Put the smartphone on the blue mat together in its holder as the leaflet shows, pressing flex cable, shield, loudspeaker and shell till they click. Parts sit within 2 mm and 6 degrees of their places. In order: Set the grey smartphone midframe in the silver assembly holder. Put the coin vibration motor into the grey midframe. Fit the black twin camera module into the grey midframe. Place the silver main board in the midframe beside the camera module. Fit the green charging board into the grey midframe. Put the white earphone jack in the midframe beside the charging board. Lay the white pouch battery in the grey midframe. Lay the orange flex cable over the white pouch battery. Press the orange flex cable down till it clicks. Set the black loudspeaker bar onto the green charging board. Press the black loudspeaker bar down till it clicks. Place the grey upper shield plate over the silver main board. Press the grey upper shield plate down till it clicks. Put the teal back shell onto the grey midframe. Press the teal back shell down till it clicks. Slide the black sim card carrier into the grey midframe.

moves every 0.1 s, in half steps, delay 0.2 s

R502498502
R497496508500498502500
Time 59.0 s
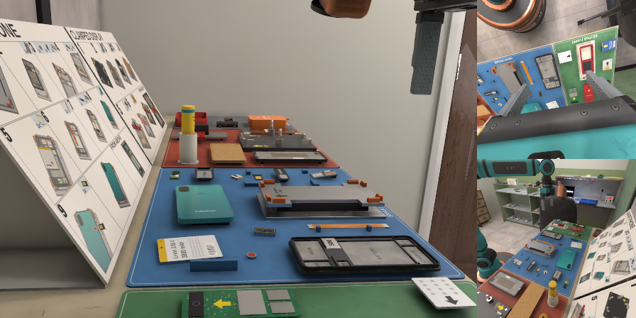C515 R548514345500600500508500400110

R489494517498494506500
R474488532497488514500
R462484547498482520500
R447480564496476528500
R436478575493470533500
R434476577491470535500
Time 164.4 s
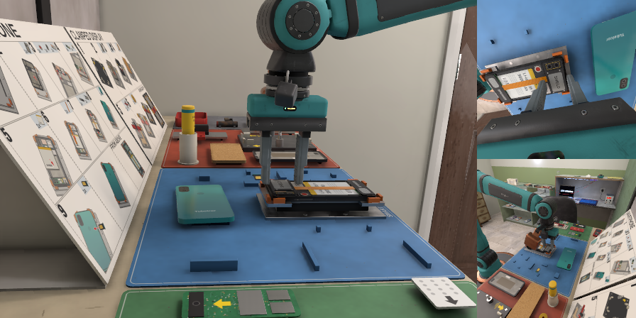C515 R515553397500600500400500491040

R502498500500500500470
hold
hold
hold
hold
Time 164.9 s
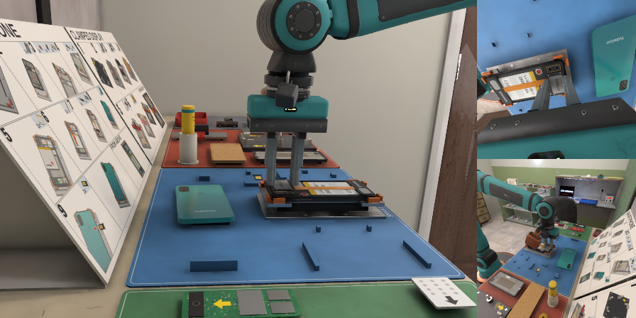C515 R515553396500600501400500491015

R502500500
R502502500
R502506502
R502508502
R502510502
R502512500
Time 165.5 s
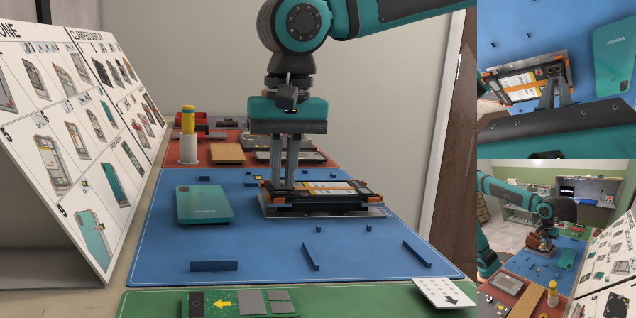C515 R515554396500600501400500491010

R502516500
R502518500
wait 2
R502522500
R502526500
R502526500
hold
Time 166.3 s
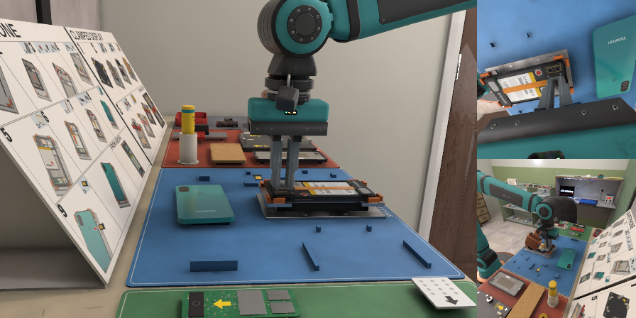C515 R515554396499600500400500491010

hold
R502508500
R502492500
R502478500
R502466500
R504470502
R502482502
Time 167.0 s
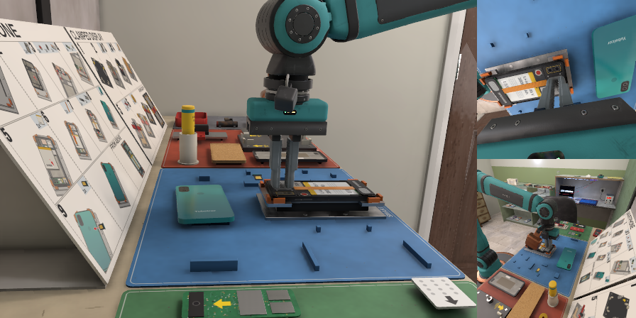C515 R515553396500600501400500491010

hold
hold
hold
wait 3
R492490501502500500540
R476482500508498499540
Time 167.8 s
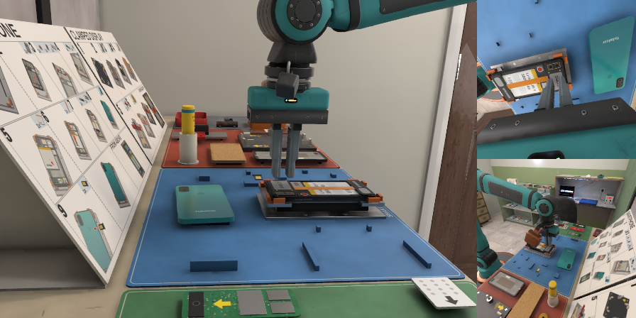C515 R515550396500600501400500491010

R448482500516496501540
R422486498524494502540
R396494498533494505527
R384502499537492507500
R392520499533492505500
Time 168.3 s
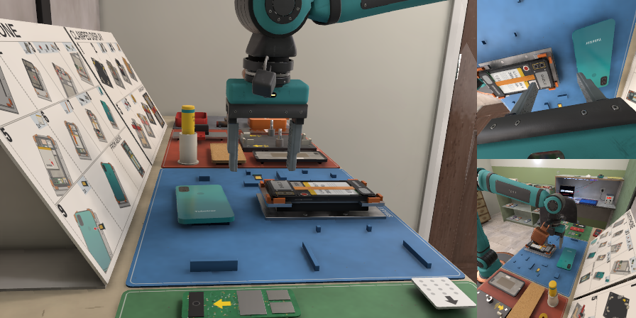C515 R504547396499599511401501488083

R414536499527494506500
R448542502516496505500
R476538502
R494524502504498502500
R500512502
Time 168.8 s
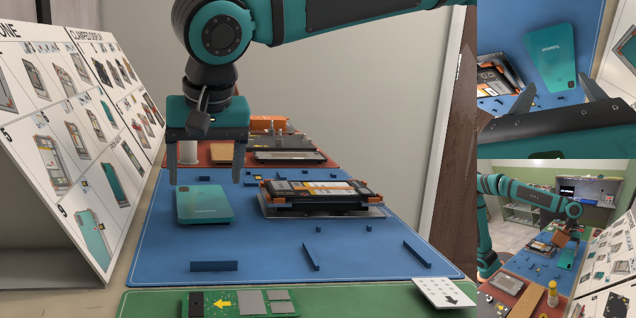C515 R485553396495595531401500484083

R500504500500500500500
hold
hold
R502496502
hold
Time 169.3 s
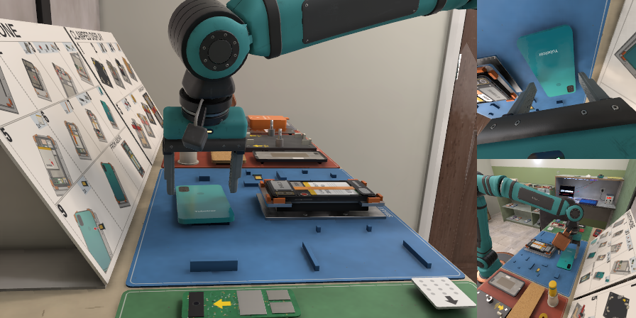C515 R484556396495595532401500483083

hold
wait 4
R502506502
R502512502
R500518502
R500516500
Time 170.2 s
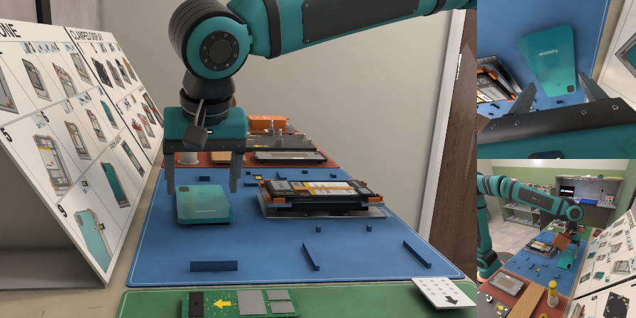C515 R484557396495595532401500483083

R502512500
R502506500
R502502502
hold
hold
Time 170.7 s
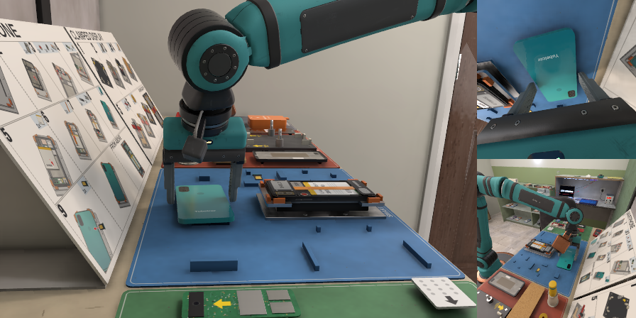C515 R484560396495595532401500483083

hold
R502498500500500500491
hold
hold
R502496502500500500496
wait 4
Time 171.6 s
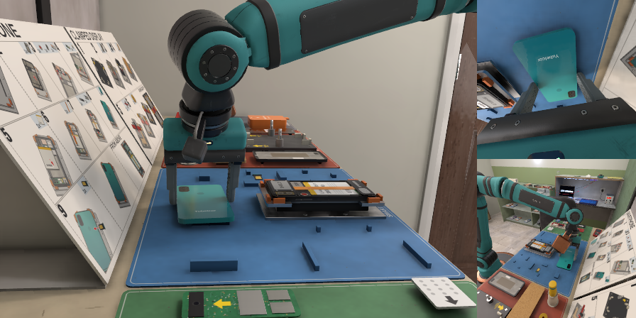C515 R484560396495595532401500483077

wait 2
R502480502
R502460502
R506434502500496500500
R516420503500486500500
R540426503502462502500
R567446505502438502500
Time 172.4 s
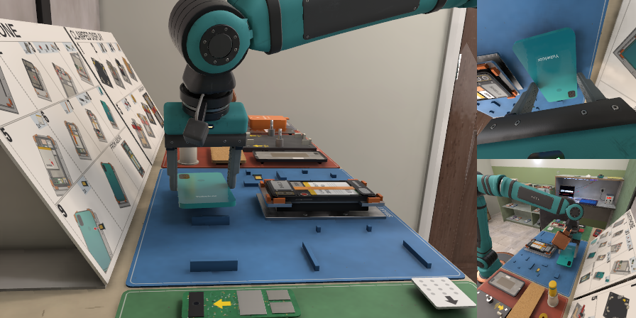C515 R485553396495595532402500482077

R587470503502418502500
R595486505502410502500
R597496504502406502500
R599498504500404504500
R599498504500404504500
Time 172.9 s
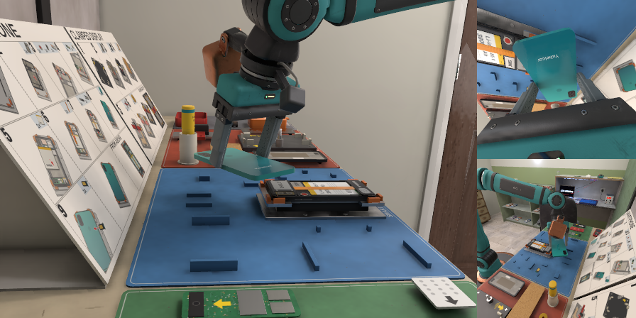C515 R500544397478594526424501435077

R599498504500406504500
R593502505500412502500
R583506503500422502500
R560520503498442502500
R540532501498462502500
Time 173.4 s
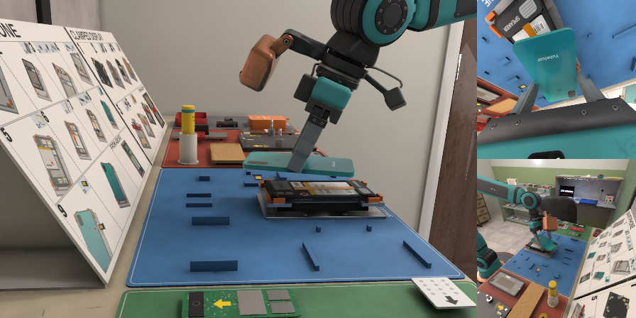C515 R521544398464593505486500401077

R520536500500480500500
R508530501
R504518502
R502510500
R502502500
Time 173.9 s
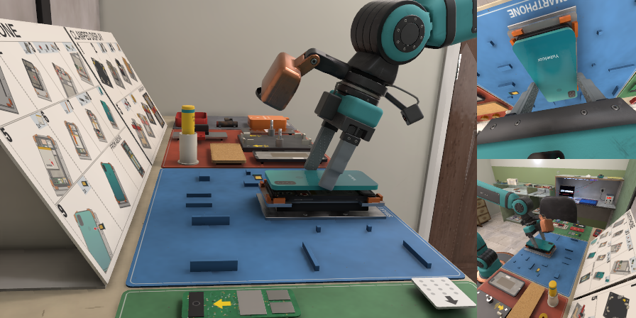C515 R528551398463593497509500400077

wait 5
R502498500
hold
R502500500
hold
hold
hold
hold
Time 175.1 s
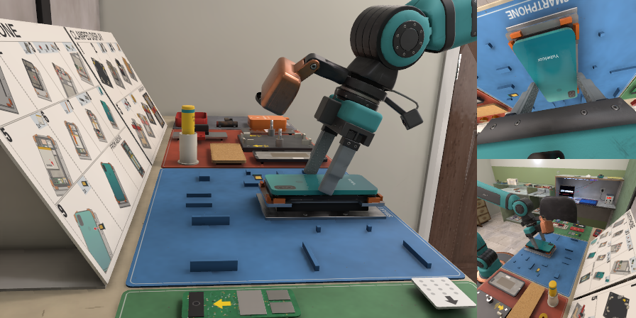C515 R528552398463593497509500400077

R502500500
R502504500
R502508500
hold
hold
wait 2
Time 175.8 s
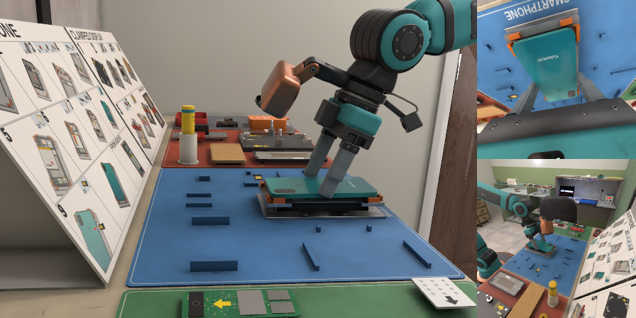C515 R528554397463593497509500400077

R502498502500500500510
R502498502500500500506
hold
hold
hold
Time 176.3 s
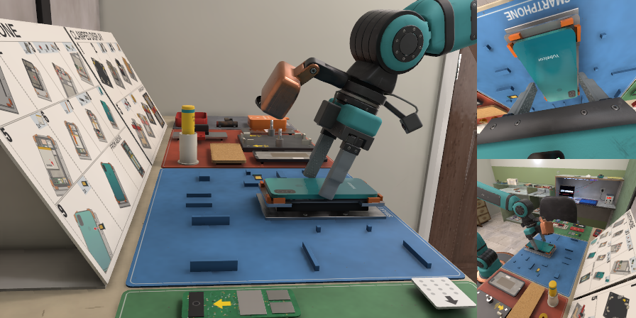C515 R528554398463593497509500400083

hold
R502488500
R500478500
R498478500
R494486500
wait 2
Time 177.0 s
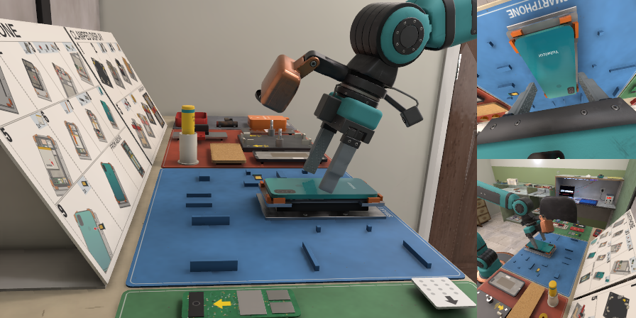C515 R527551398463593497509500400083

R500498500
R502498500500500500460
R502498500500500500460
R502498500500500500460
R502498500500500500478
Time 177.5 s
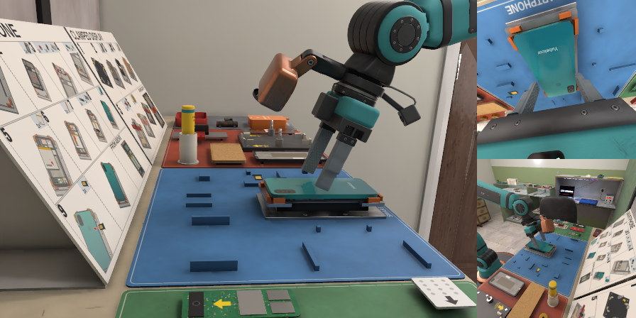C515 R527551398463593497509500400061

hold
hold
R502500500
R502504500
R502508500
R502510502
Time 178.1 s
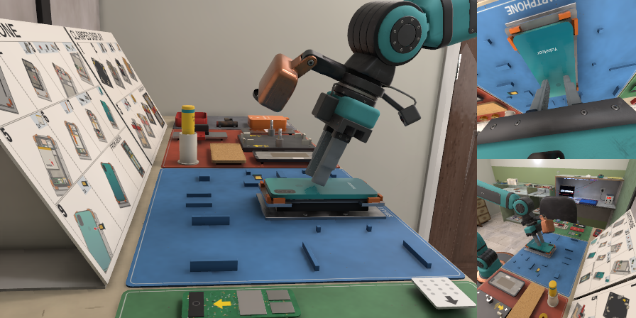C515 R527551397463593497509500400028

R500510502
R500508502
R500512500
R500516500
hold
R500516500500500500500
hold
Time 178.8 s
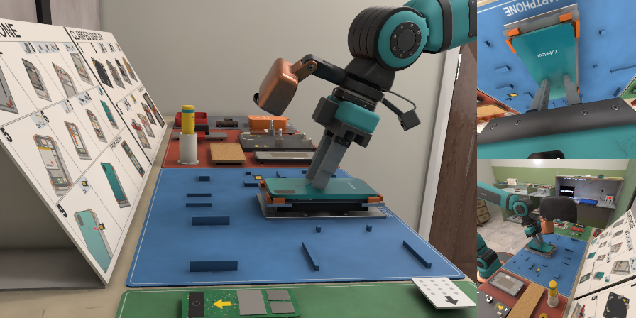C515 R527553397463593497509500400028

hold
R500496500
R500478502500498500500
R495458510500486500500
R490446523500472500496
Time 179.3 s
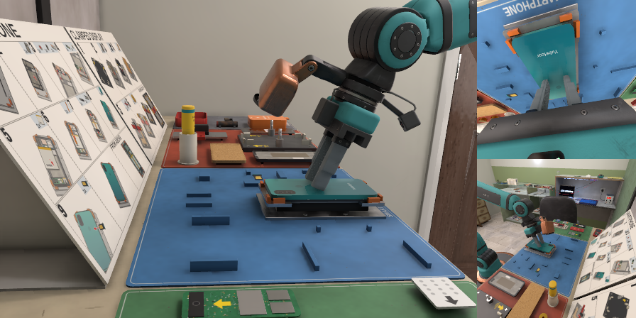C515 R527552397463593496509500400028

R481458538500450500500
R474476550500434500500
R469490559500422500500
R465496563500418500500
R463498565500414500500
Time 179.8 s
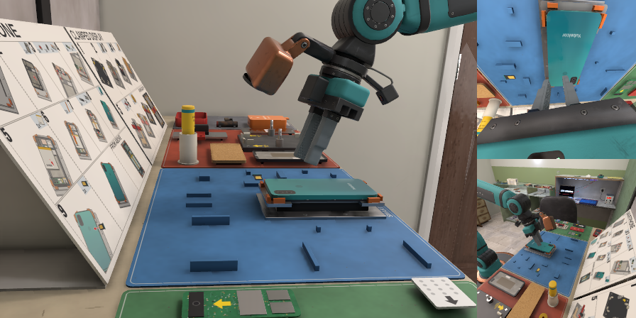C515 R523545404466593485540500408024

R461498567500408500500
R462498571500402500500
R458502576500398500500
R460510575502400500500
R465530563502414500500
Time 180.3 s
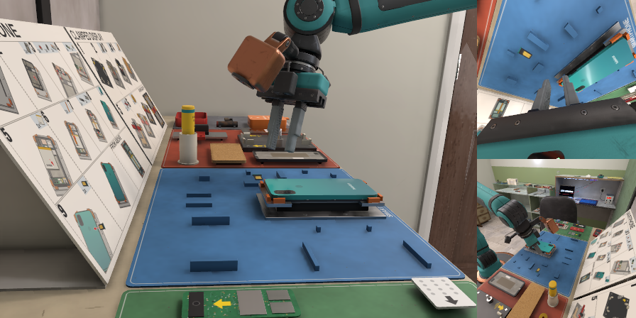C515 R514545419484593467590500456024

R474552548502432500500
R486558529500458498500
R495552514
R500532504
R502516500
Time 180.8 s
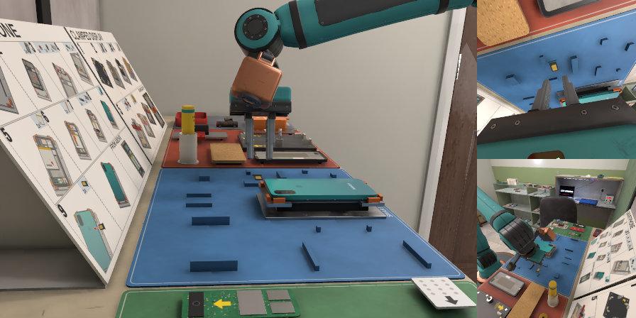C515 R508554431503593463600500508024

hold
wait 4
R502498498
hold
hold
R502498498
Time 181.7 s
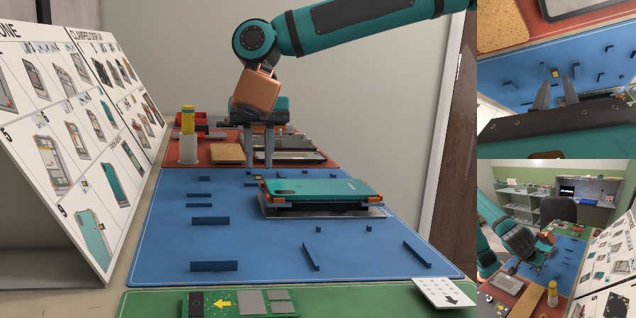C515 R508557431504593464600500509024

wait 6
R502512500
R502522500
R502524500
R502514500
hold
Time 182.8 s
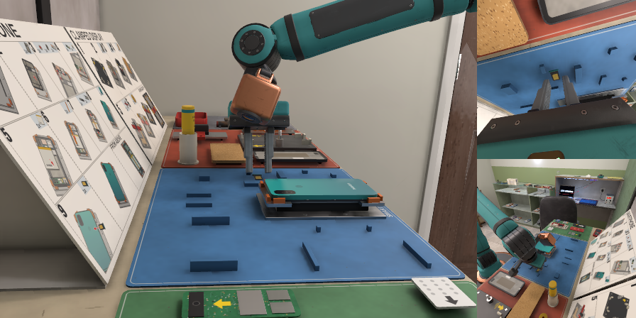C515 R508560431504593464600500509024

hold
hold
R502498500500500500491
hold
hold
hold
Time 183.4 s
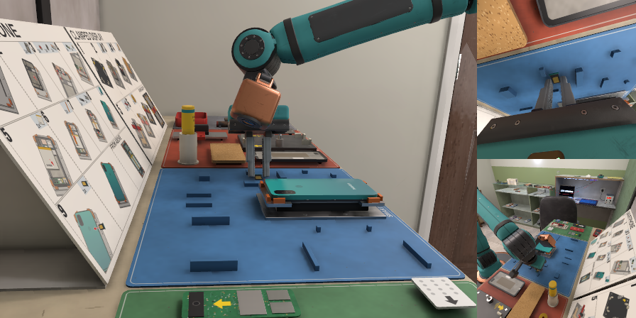C515 R508561431504593464600500509015

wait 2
R502496500500500502509
R502490500
R502478500
R502468500
R502470500
R502480498
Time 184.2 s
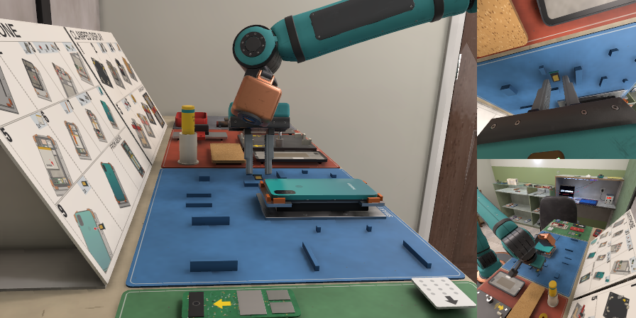C515 R508559431503593464600500509024

hold
hold
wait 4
R502508500
R502518502
R502524500
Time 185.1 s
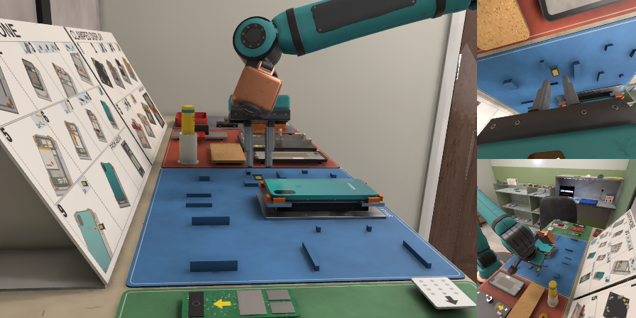C515 R508556431503593464600500509024

R502520500
R502514500
hold
R500502500
hold
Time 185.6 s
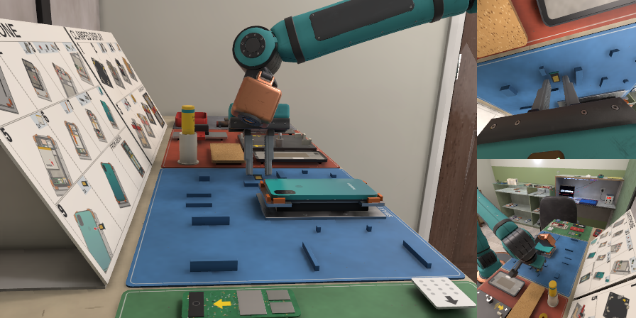C515 R508561431503593464600500509024

hold
hold
R502498500502500500491
hold
hold
hold
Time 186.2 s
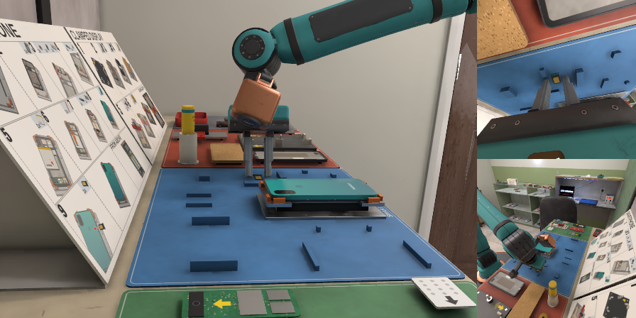C515 R508561431503593464600500509017

hold
hold
R502496498500500500509
R502490498
R502478500
R502468500
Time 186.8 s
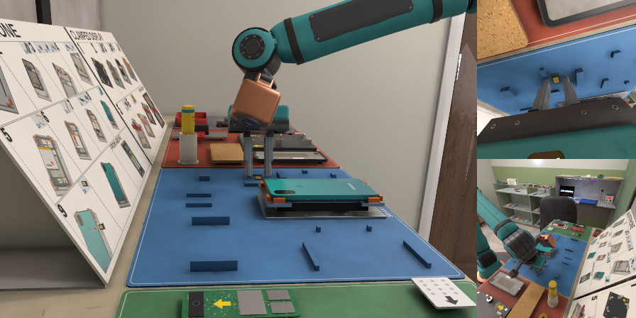C515 R508561431503593464600500509024

R502470500
hold
R502492500
hold
hold
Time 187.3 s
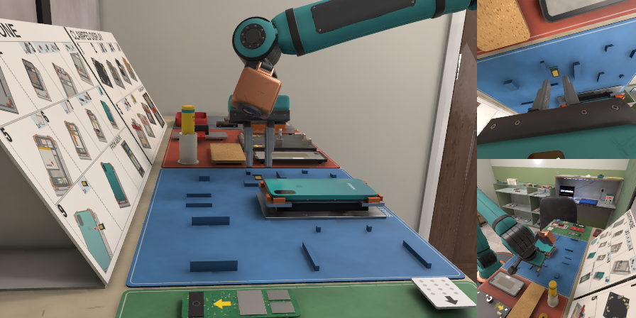C515 R508557431503593464600500509024

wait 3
R502508498
R502518498
R502524498
R502522500
R504514500
R502508500
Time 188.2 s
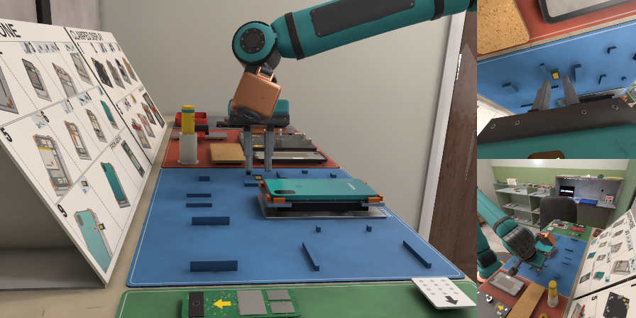C515 R508559431503593464600500509024

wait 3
R502502500
hold
hold
R502502500500500500491
hold
hold
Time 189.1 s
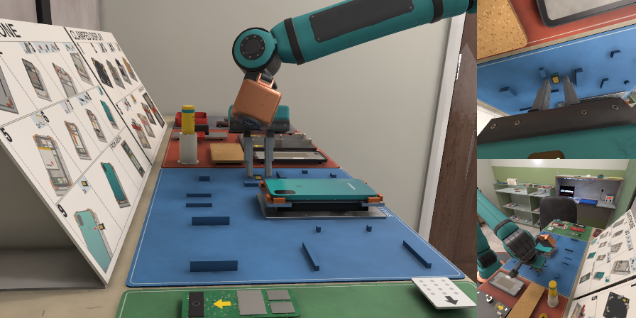C515 R508561431503593464600500509019

hold
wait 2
R500500498500500500509
R500494498
R500482498
R502470500
